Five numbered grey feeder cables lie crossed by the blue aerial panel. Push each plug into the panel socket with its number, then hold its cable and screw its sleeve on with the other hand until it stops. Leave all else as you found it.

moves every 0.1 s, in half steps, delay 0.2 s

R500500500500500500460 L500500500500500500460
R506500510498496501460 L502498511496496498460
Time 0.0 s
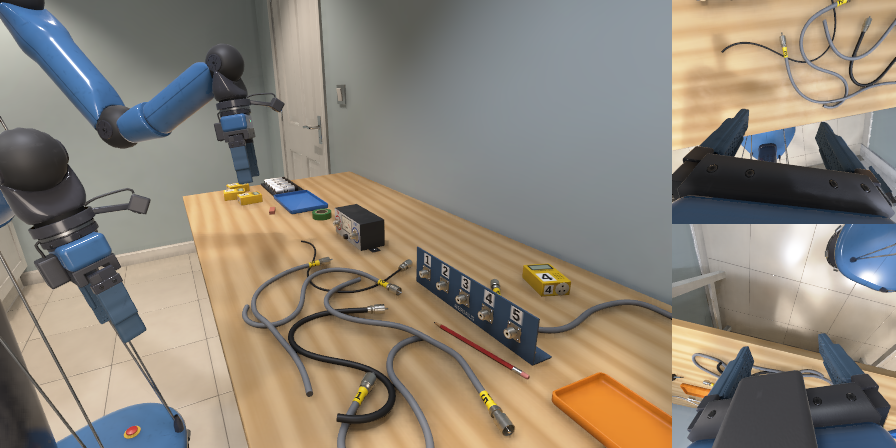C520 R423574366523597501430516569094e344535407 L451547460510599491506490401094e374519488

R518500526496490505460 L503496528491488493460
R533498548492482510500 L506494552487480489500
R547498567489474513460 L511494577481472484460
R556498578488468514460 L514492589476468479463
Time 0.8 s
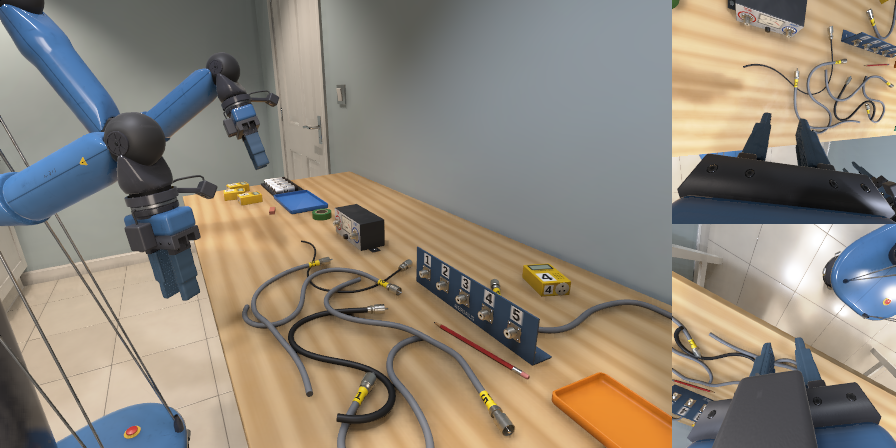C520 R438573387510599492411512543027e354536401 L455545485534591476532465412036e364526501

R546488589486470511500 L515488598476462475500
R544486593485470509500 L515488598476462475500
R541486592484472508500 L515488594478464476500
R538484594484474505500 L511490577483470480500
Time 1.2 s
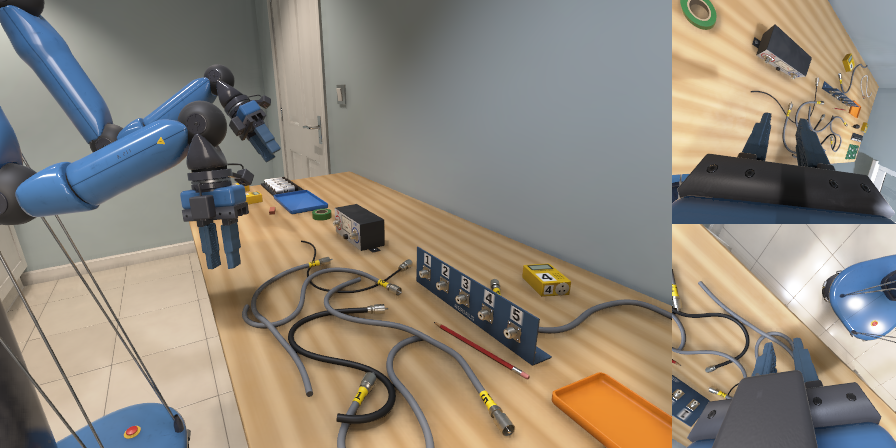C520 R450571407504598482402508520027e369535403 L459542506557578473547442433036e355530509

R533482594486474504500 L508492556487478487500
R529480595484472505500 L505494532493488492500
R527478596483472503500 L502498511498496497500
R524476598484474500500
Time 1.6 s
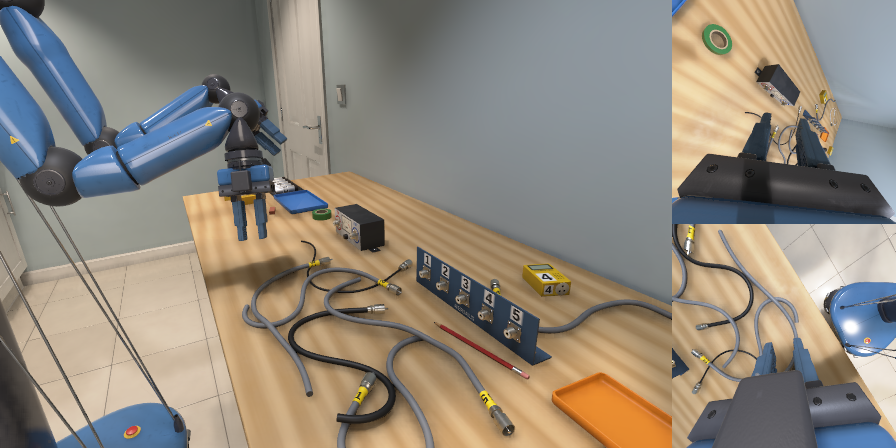C520 R458568428505595470400505499027e382531413 L461540522571566477550429451036e349532512

R521476597486476499500
R518476596486476499500
R516476593486476499500
R513478576487480498500
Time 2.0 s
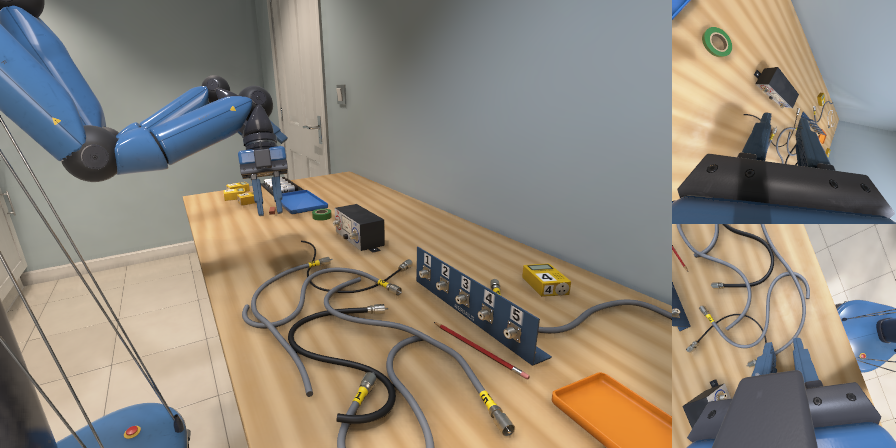C520 R463563449511591459402502478027e391524426 L461540522572565477550428452036e348532513

R510484555492486498500
R505492532496490500500
R502496511
hold
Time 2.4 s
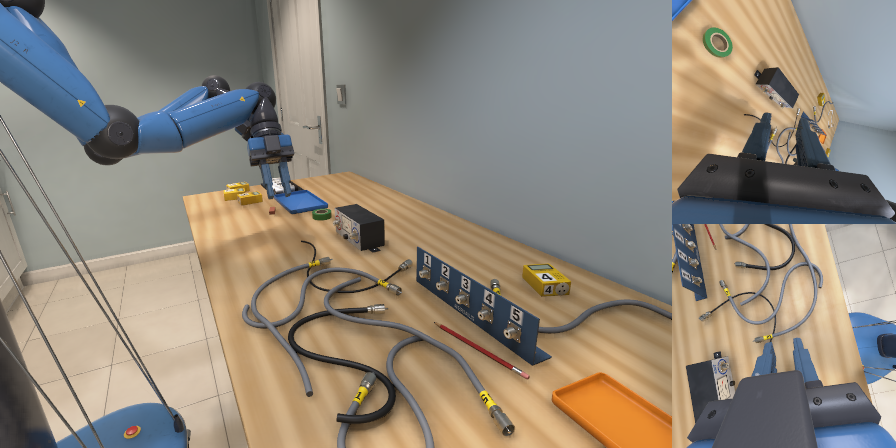C520 R466559465518587453406500465027e396517438 L461540523572565477550428452036e348532513

hold
hold
B501498499
B504494498
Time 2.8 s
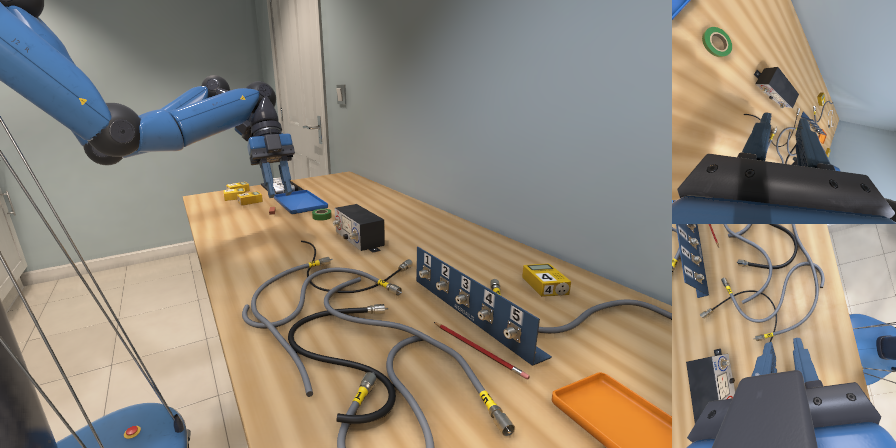C520 R466558465518587453407500464027e397516440 L461540522572565477550428452036e348532513

B508488496
B512481494
B516475491
B520469489
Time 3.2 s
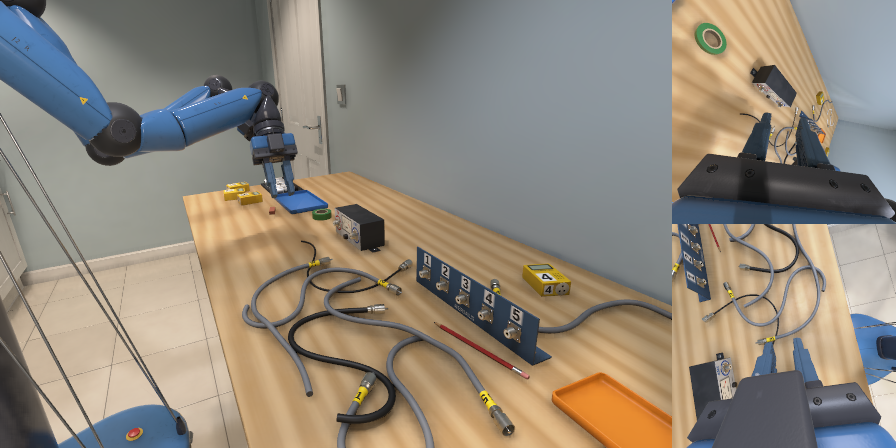C520 R469558462518586453406500465027e399516437 L464540519572565476549428451036e351532510

B522464488
B525460487
B527457486
B529454484
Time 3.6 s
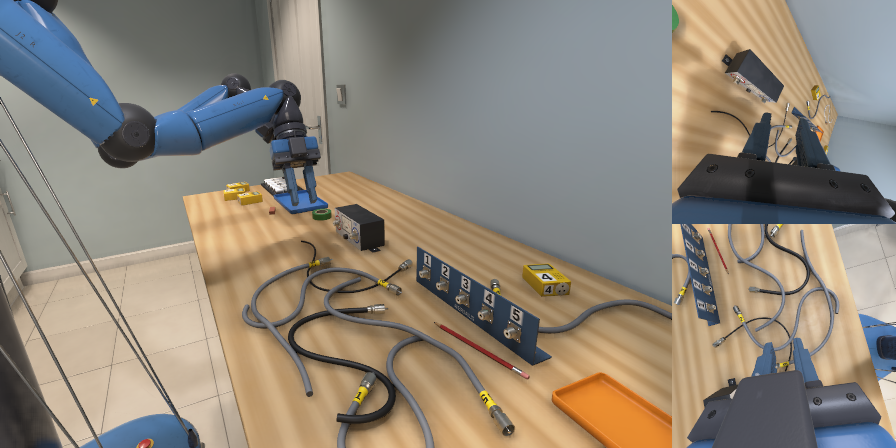C520 R483559445516586452405500468027e410516424 L480540502571565474548428449036e365532499

B530451483
B532449483
B533448483
B533447482
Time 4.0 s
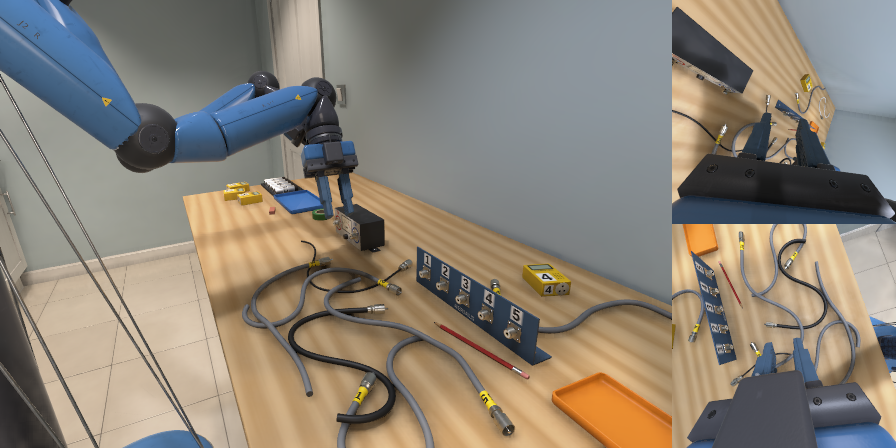C520 R501558420513586452404500473027e427516404 L501540477570565471545428447036e386532481

B532448482
B531450483
B530452484
B529454484
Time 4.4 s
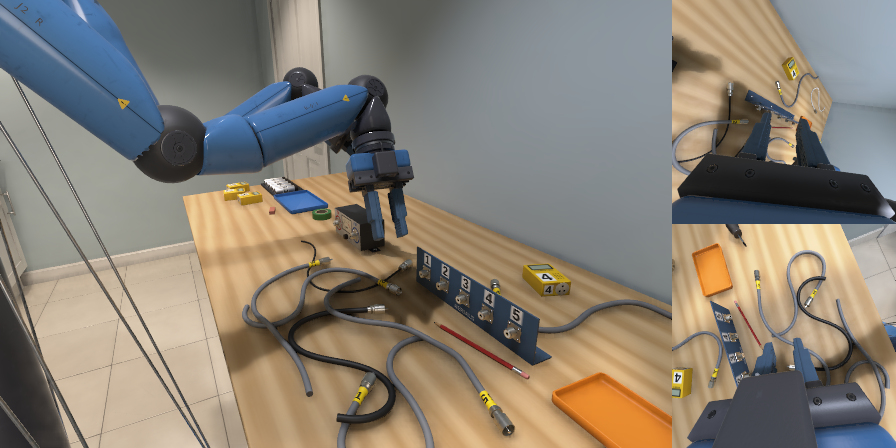C520 R520559392510587451402500478027e445516379 L524540449568566467542428445036e408532459

B526458485
B524462487
B521468489
B517473491
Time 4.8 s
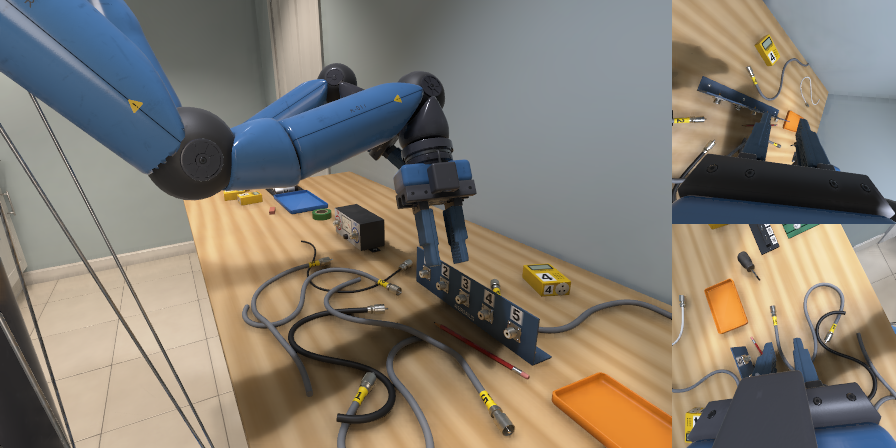C520 R535559366508587451401500483027e460516357 L541540423566566464540428443036e427532438

B513478493
B510483494
B507490496
hold
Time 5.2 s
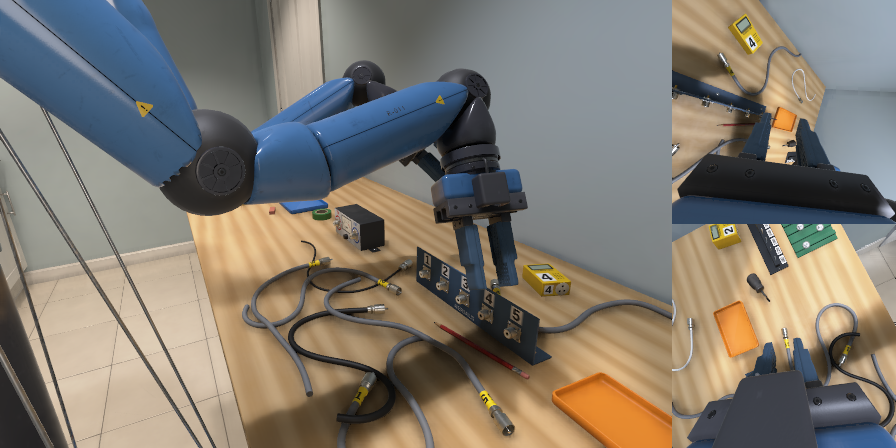C520 R543559352507587451401500486027e468516343 L551540408565566462538428442036e437532425

hold
hold
R498498504
hold
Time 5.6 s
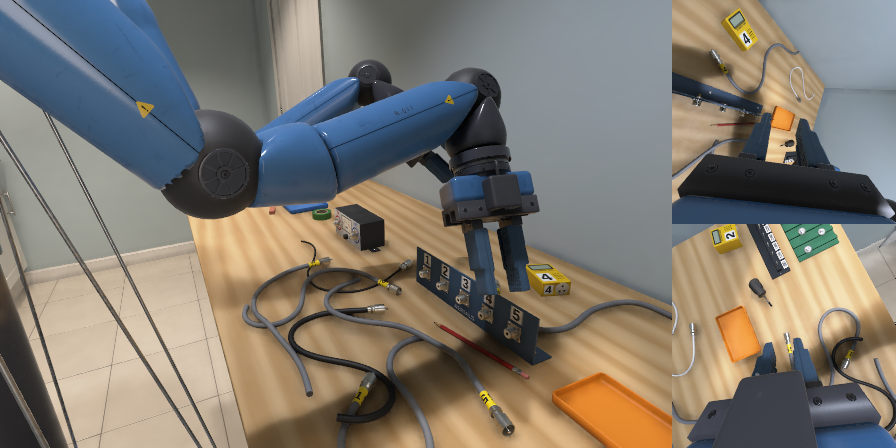C520 R544559350507587450401500486027e470516340 L552540406565566462538428441036e440532422

hold
hold
hold
hold
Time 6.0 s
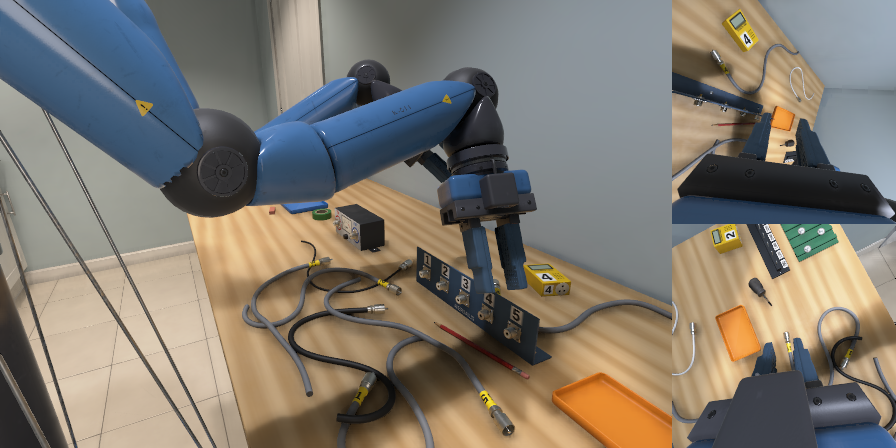C520 R543559350507587450401500486027e470516340 L552540406565565462538428442036e440532422

hold
R498502501 L498502501
R500512500e500514500 L500512500e500514500
R499528498e500530500 L499528498e500530500
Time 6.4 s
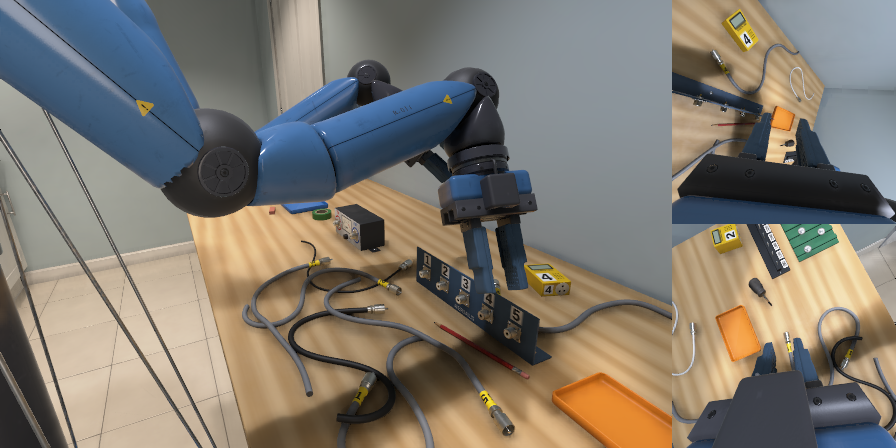C520 R543559350507587450401500486027e470516340 L552540407565565462538428442036e440532422

R501540497e500540500 L501540497e500540500
R502550499e500542500 L502548499e497542499
R501552502e500542500 L501552502e497542499
R498542501e500542500 L498544501e497542499
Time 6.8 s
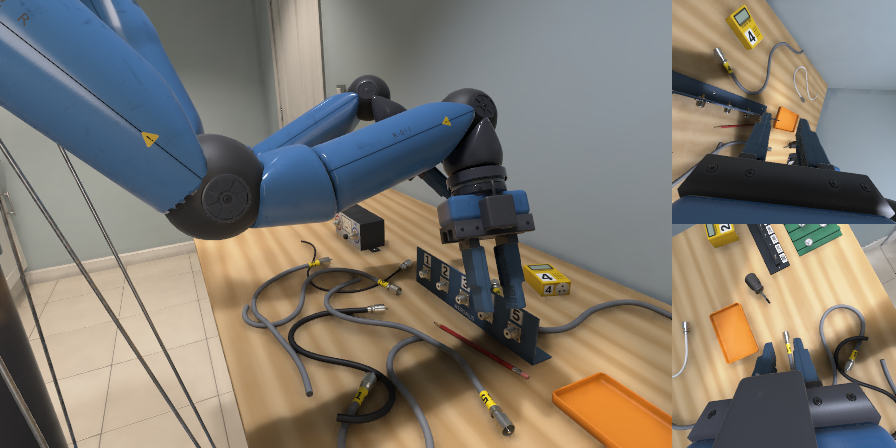C520 R544566350507587450401500486027e470521340 L552548406565565462538428442036e439537422

R498536501e500540500 L498536501e500540500
R500540500e500540500 L497538499e500540500
R500538500e500540500 L499538498e500540500
R500536500e500540500 L500538500e500540500
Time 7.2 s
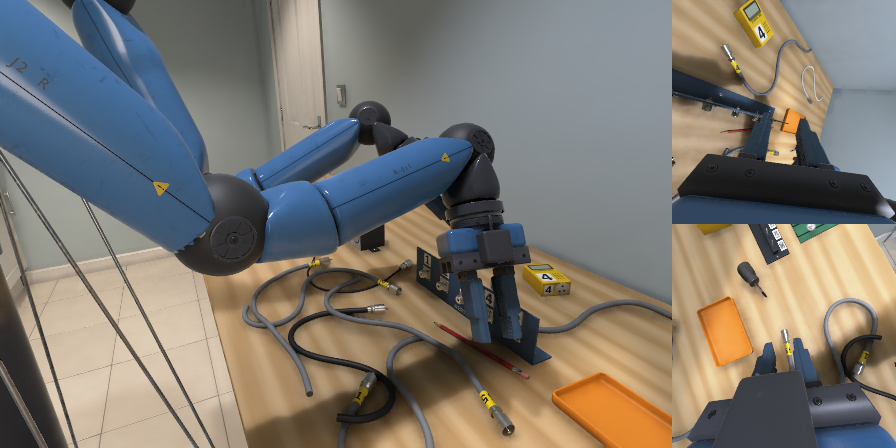C520 R543576350507587450401500486027e470530340 L552558407565565462538428442036e439547422

R500538500e500540500 L500538500e500540500
R500540500e500540500 L500540500e500540500
R499534498e500540500 L500534500e503540501
R499520498e500534500 L500520500e505532501
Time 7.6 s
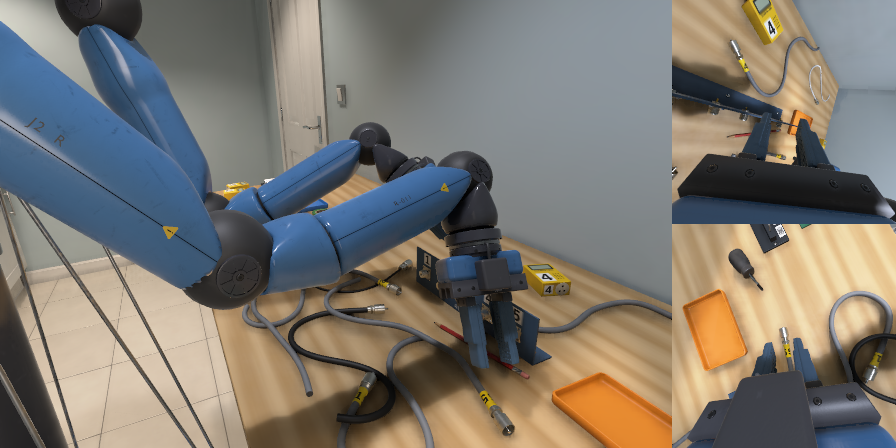C520 R544585350507587450401500486027e470539340 L552567406565565462538428442036e439556422

hold
hold
hold
R498502501
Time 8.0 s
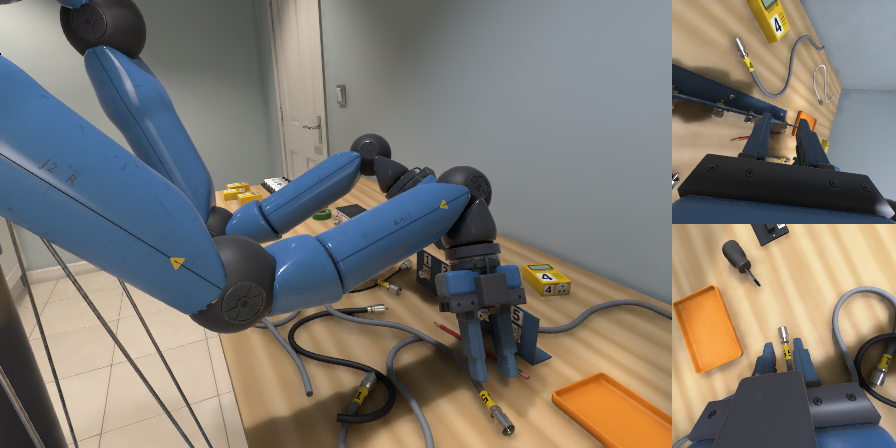C520 R544588350507587450401500486027e470546340 L552570407565565462538428442036e440562422

hold
R499504503503500501500
R499518510507498500500
R499530517510498501500
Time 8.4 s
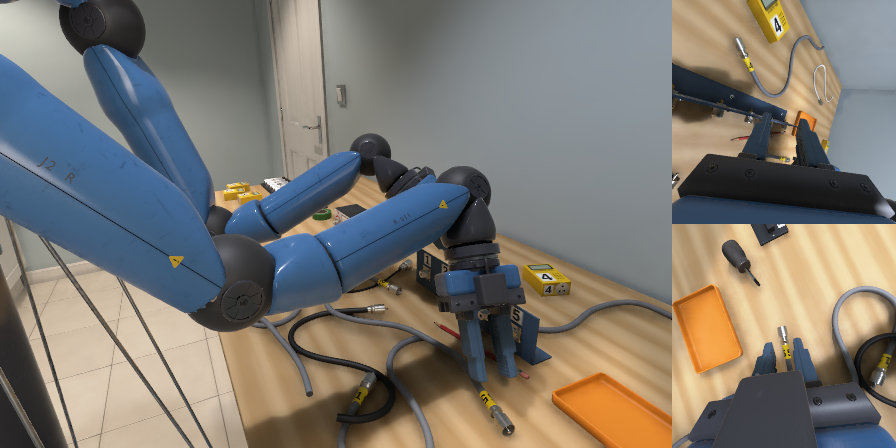C520 R543589350507587451401500486027e470546340 L552570407565565462538428442036e440562422

R496536516511498503500
R497534511510498501500
R499532505
R499524503
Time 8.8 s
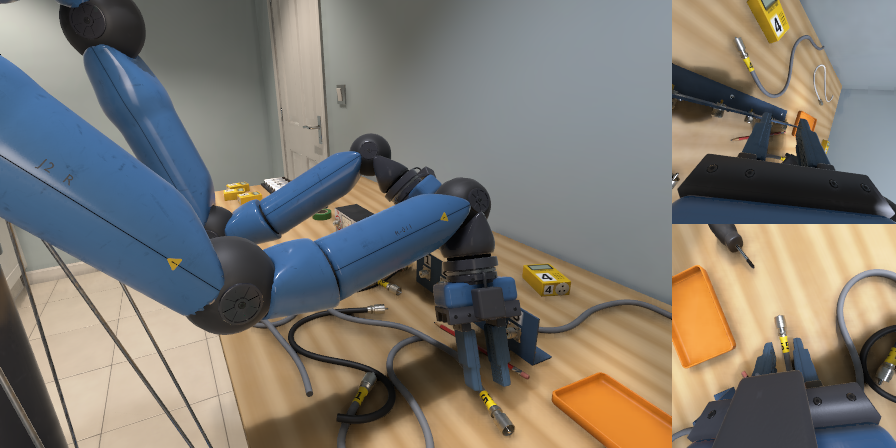C520 R543595353506590457401500485027e470546340 L552570407565565462538428442036e440562422

R500514500
hold
hold
R500498500500500500473
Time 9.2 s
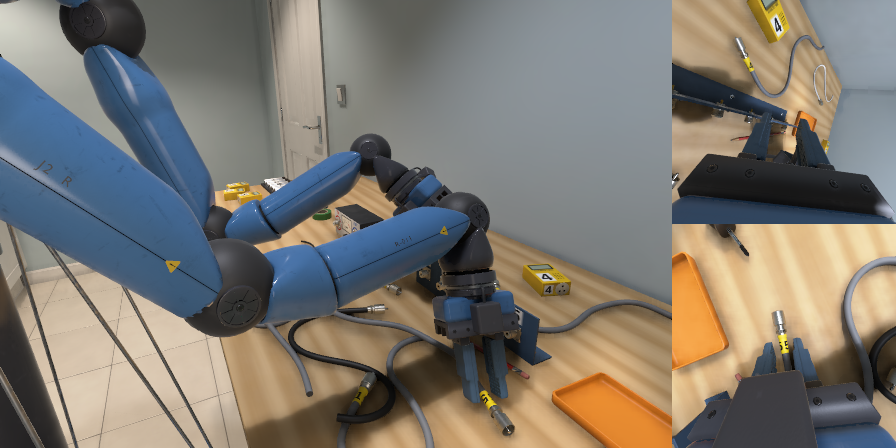C520 R543600354507591458401500484027e469547340 L552570407565565462538428442036e440562422

hold
hold
hold
hold
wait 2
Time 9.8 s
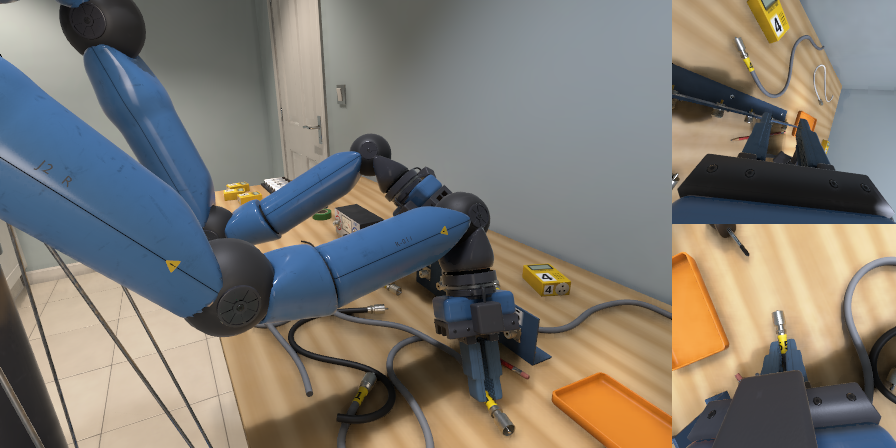C520 R543600354506591458401500484010e469547340 L552570407565565462538428442036e440562422

hold
hold
hold
hold
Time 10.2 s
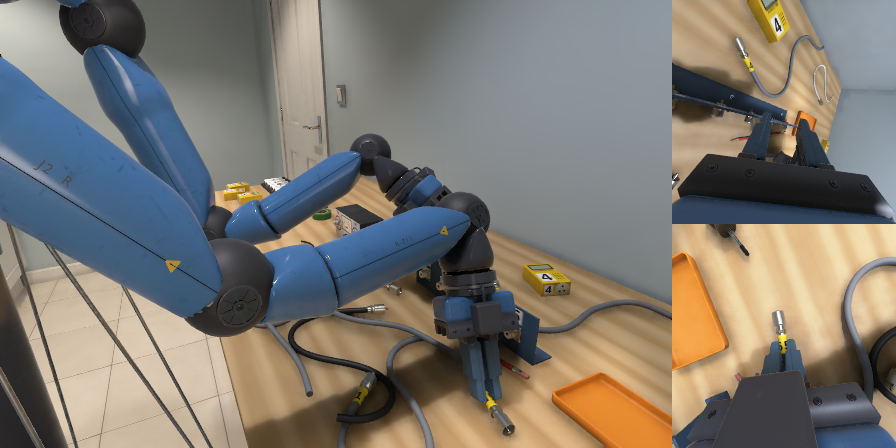C520 R543600354506591458401500484010e469547340 L552570407565565462538428442036e440562422

R498482504501500497500
R496462509503498493500
R496442516505496490500
R497428525507494484500
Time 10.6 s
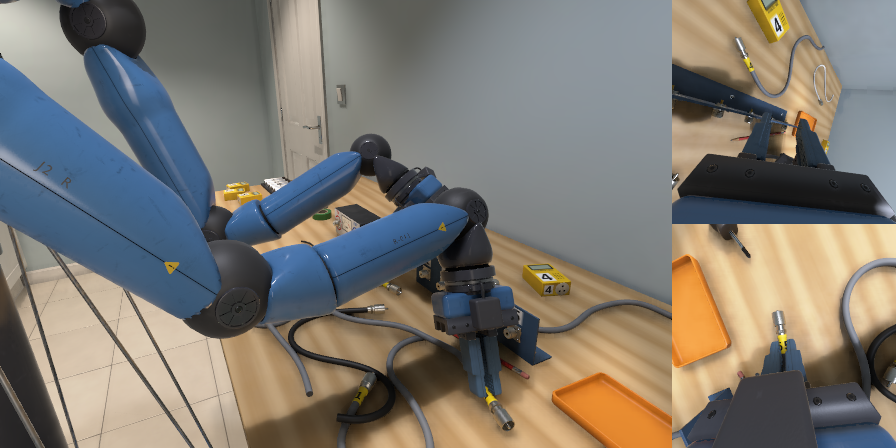C520 R543597354508591459401502484010e469547340 L552570407565565462538428442036e440562422

R495420534511494479500
R493414539513494476500
R495410543515492475500
R494410544515492475500
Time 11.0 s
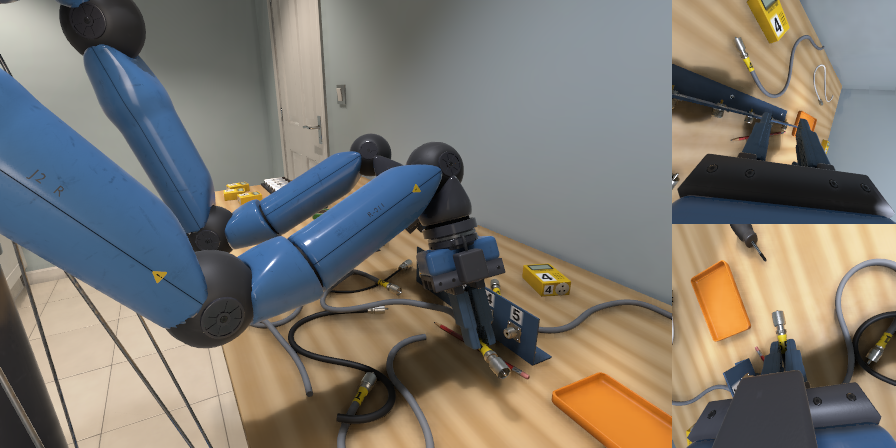C520 R542581361523591466403517480010e465550340 L552570407565565462538428442036e440562422

R494412544517494474500
R495410545518492473500
R498408543517490474500
R500406539515486475500
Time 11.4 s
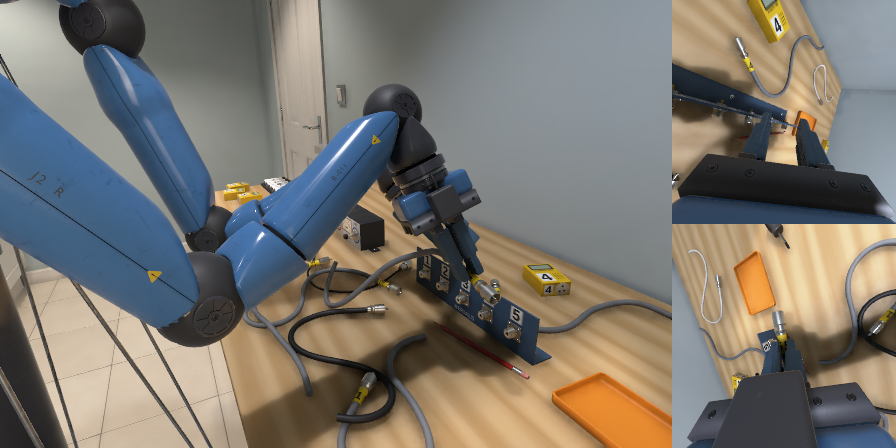C520 R541561370543588479410539478010e461551342 L552570407565565462538428442036e440562422

R507404526512478477500
R513404511506470480500
R525416483495460484500
R535434460482452490500
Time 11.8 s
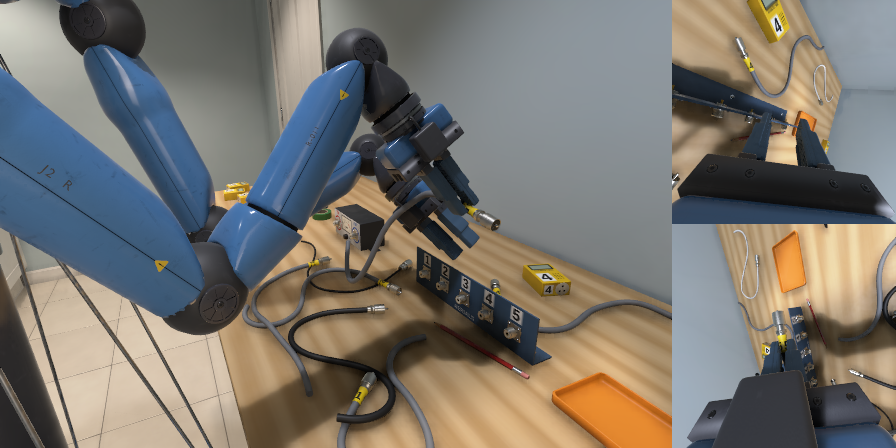C520 R541539378561579495423557471010e461550345 L552570407565565462538428442036e440562422

R538458447474448495500
R535478446468448498500
R527494456468446498500
R519502470468446498500
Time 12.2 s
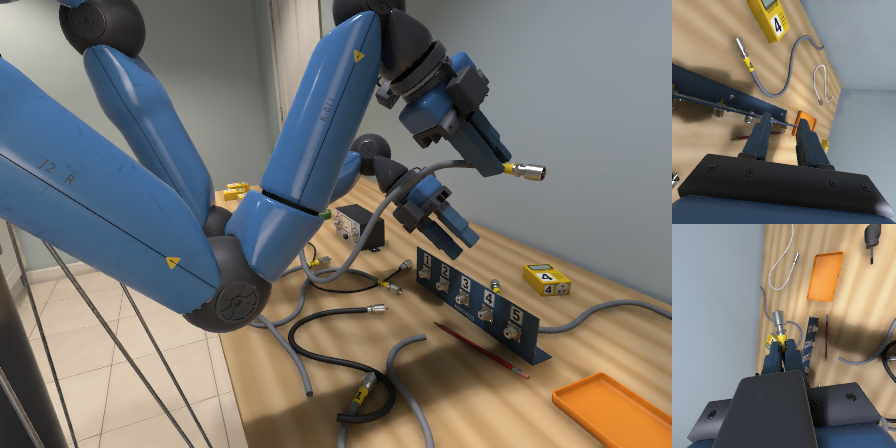C520 R549527369565575508444554437010e468547342 L552570406565565462538428442036e440562422

R511506484471446499500
R507510496473444498500
R503516505473444498500
R500522512475444497500
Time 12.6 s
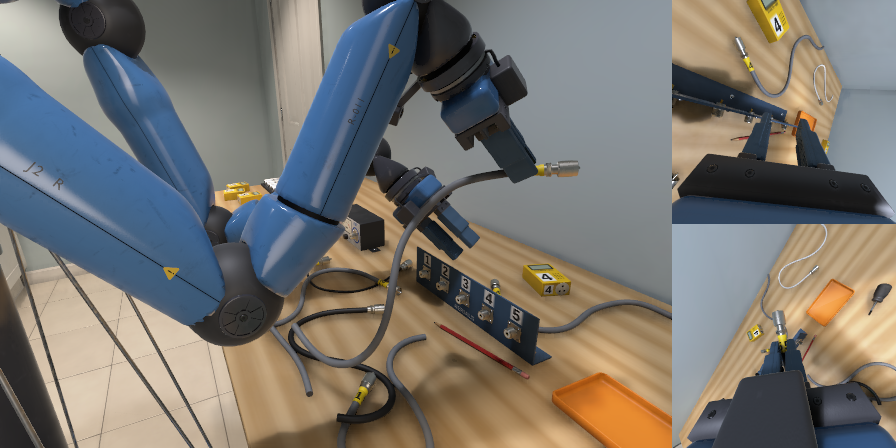C520 R552527363561577517478537410010e472546335 L552570406565565462538428442036e440562422

R496528516476442496500
R492536521476442496500
R487554522478444495500
R482572520482448494500
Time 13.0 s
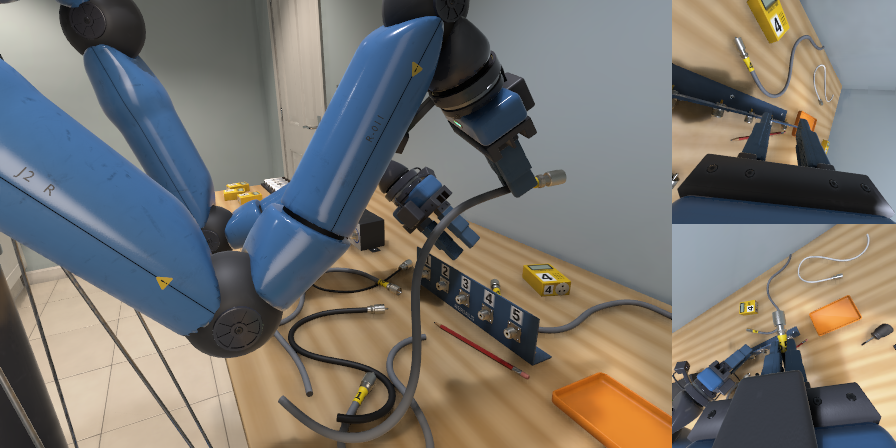C520 R552533366554580527521518404010e472547332 L552570406565565462538428442036e440562422

R479586515489464497500
R477594509495480503500
R474596504500494507500
R475594501502504508500
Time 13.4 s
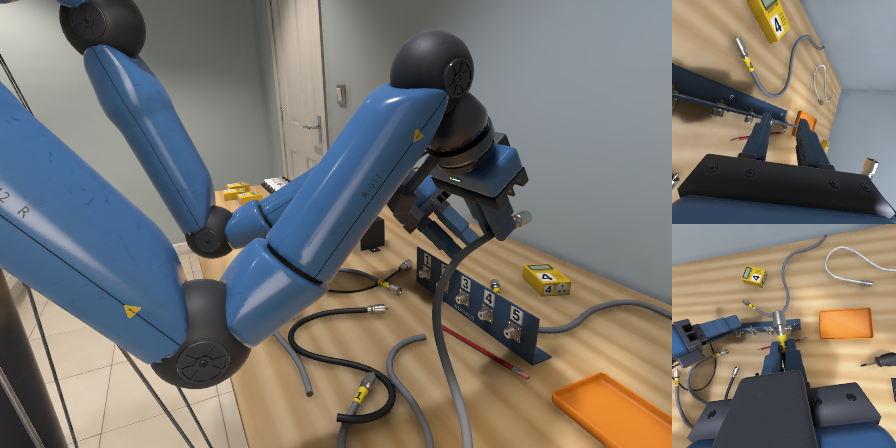C520 R549550369546582535552507415010e465552329 L552570406565565462538428442036e440562422

R477596500505510509500
R480594498506512510500
R485588498506514510500
R488580500506514510500
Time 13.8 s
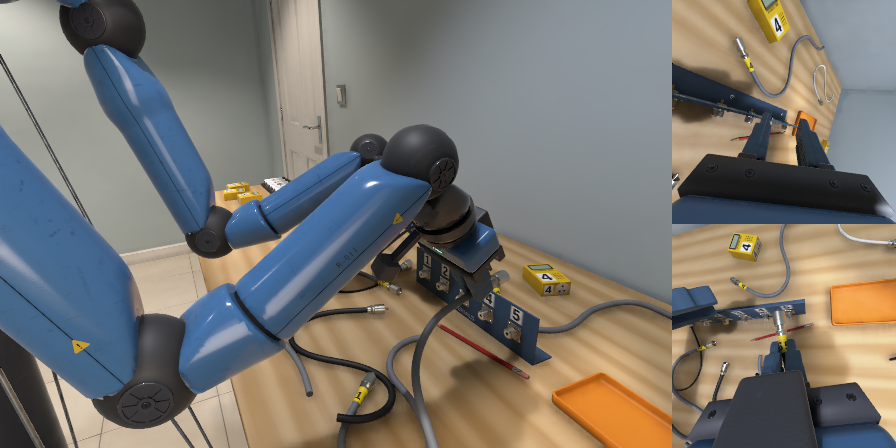C520 R543572370542584536548513413010e454559325 L552570407565565462538428442036e440562422

R495568503505510509500
R502556503505508504500
R510538505504506502500
R516520507
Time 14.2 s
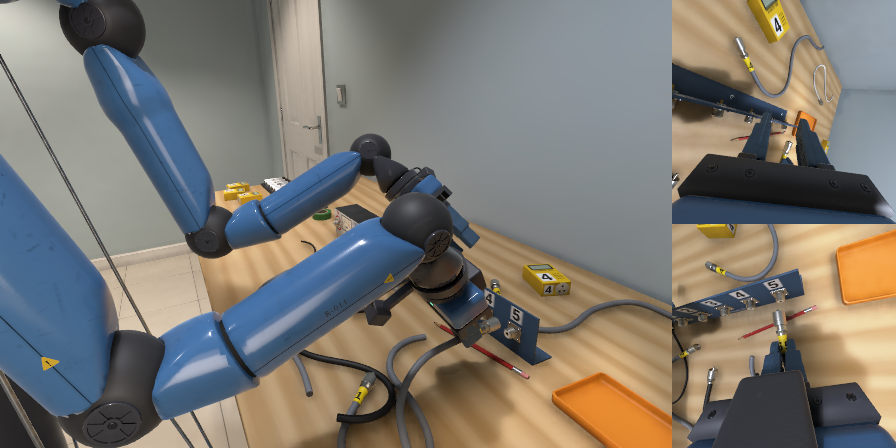C520 R542589370539585536540520410010e447561323 L552570406565565462538428442036e440562422

R513506506
hold
hold
hold
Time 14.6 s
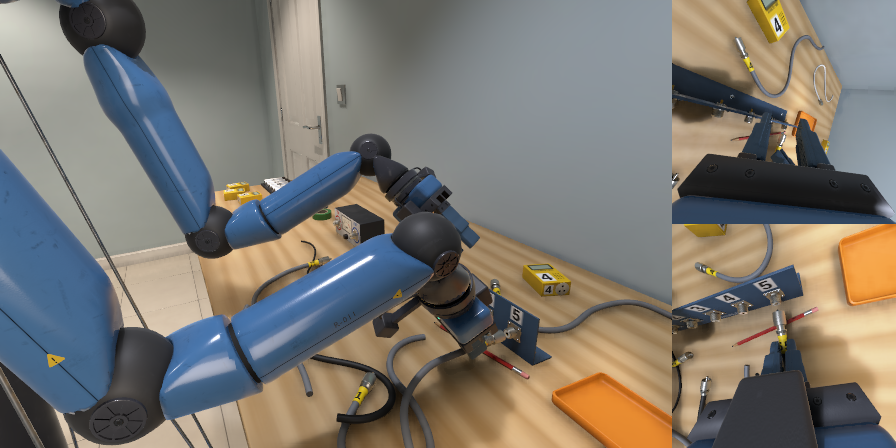C520 R544593371539585536538521410010e449561323 L552570406565565462538428442036e440562422

hold
L496506486500504500500
L491514470500506500500
L486522453500510500500
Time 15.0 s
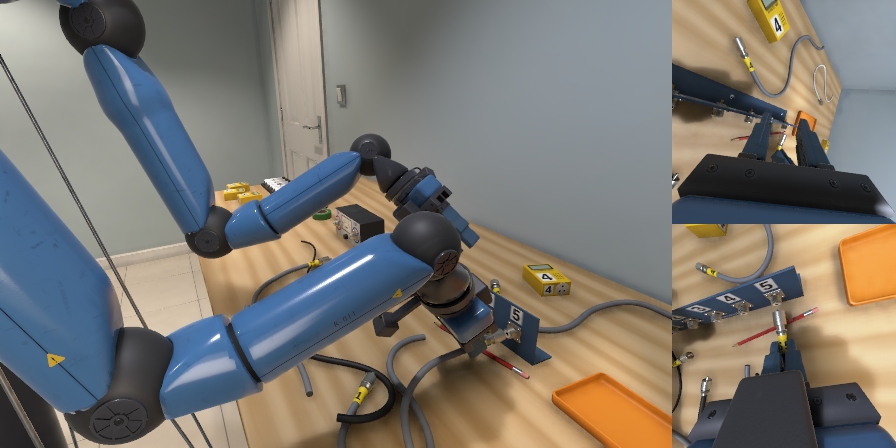C520 R544593372539585536538521410010e449561323 L552570406565565461537428441036e440562422

L483528438500514500500
L484528435500516500500
L483528438500516500500
L486524453500512500500
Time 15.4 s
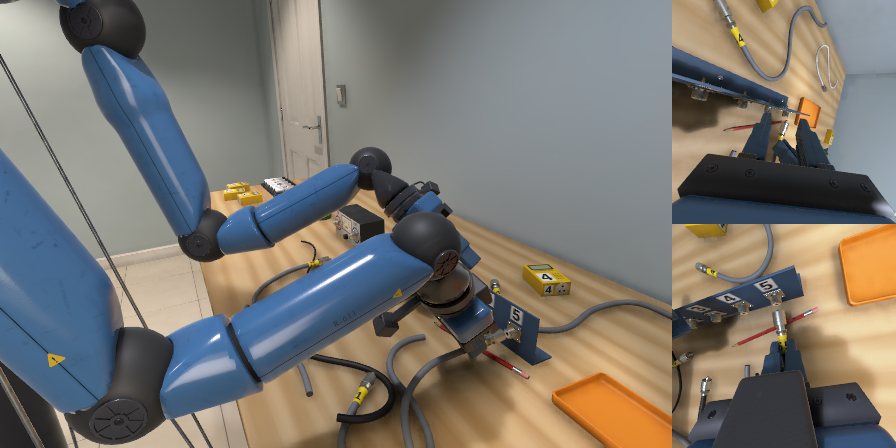C520 R544593371539585536538521410010e449561323 L549576395561566456532428438036e437563420

R500500500 L490516468500508500500
L495506484
hold
hold
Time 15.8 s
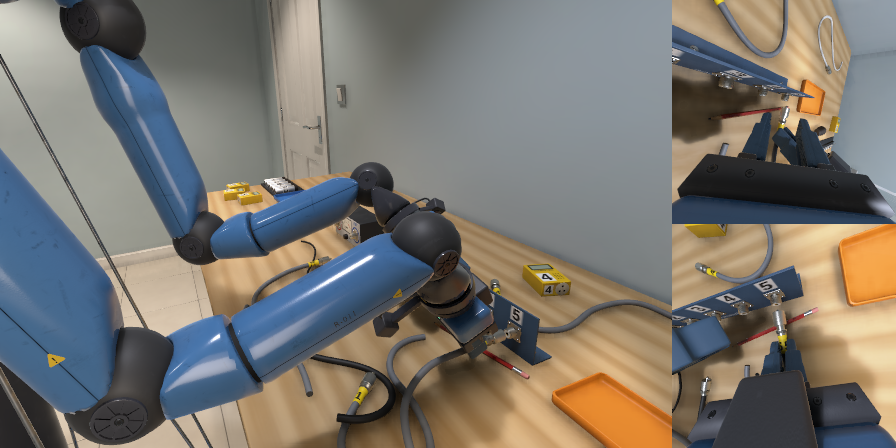C520 R544593371539585536538521410010e449561323 L546581385558566451527428436036e435563419

hold
R500500500498498501500
R501498502497498507500
R504498502496498509500
R504500502496496509500 L500500500
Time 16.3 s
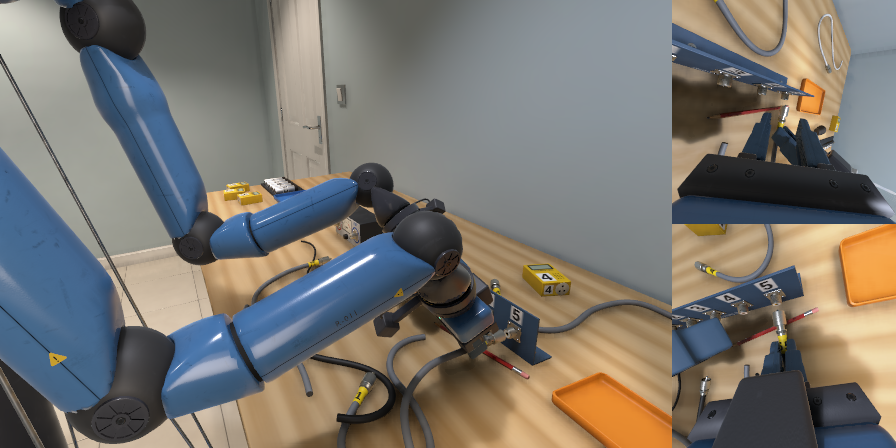C520 R544593371538586536538521410010e449561323 L546580385558566451527428436036e435563419

R504500502497496507500
R504498502
R507498503
R507498503
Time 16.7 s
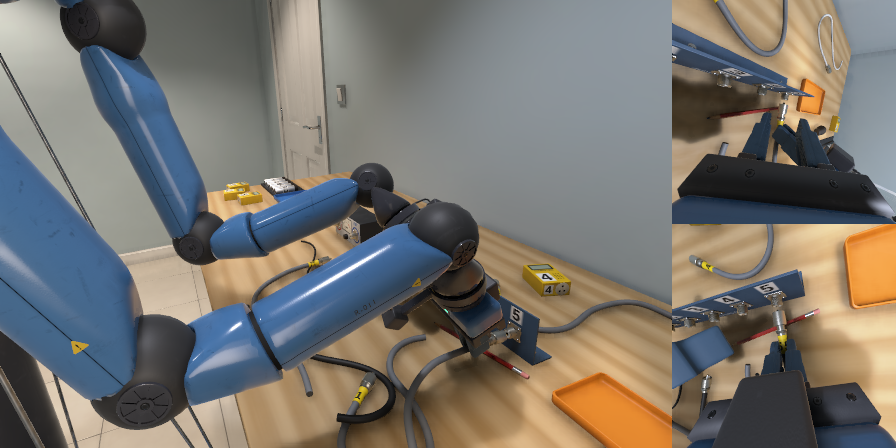C520 R545593372532589534539521410010e453559325 L546581385558566451527428436036e435563419

R507500503
R508500505
R510498505
R512498504500500500500
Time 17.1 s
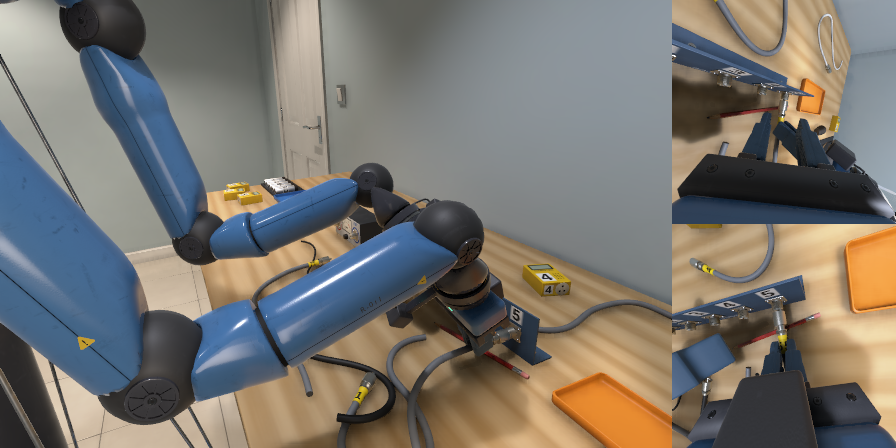C520 R547593373532589534539521410010e455558325 L546580385558566451527428436036e435563419

R513498506
R516498507
R517498509
R520498509
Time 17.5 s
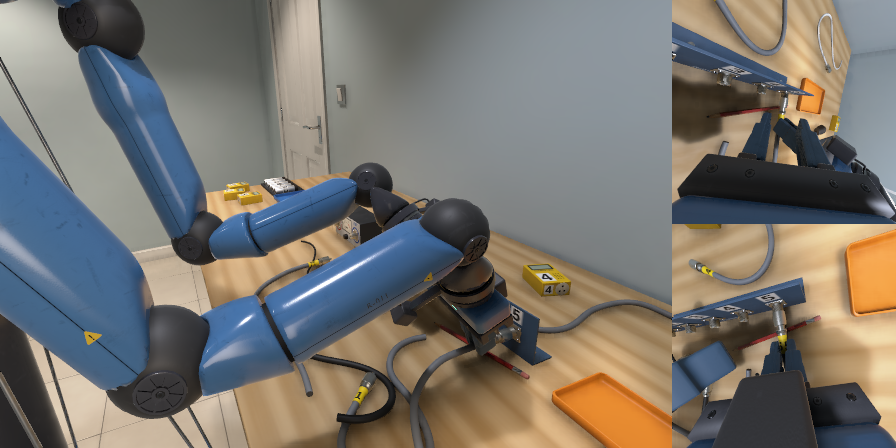C520 R548593373530589534539521410010e457557326 L546580385558566451527428436036e435563419

R520498509
R514498508
hold
hold
